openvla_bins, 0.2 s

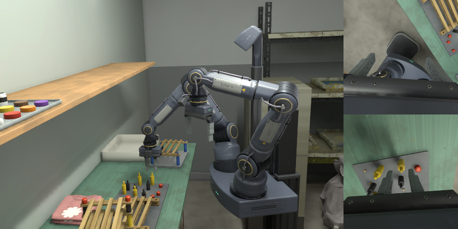R -107 286 1751, 4 97 24, 97 1 -23, 33. L 105 78 1267, 4 97 24, -62 -17 77, 110. Base. Camera 793, -4 -97 -24

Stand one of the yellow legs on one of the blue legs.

130 139 130 128 128 128 76 128 128 128 128 128 128 255 128 128 128
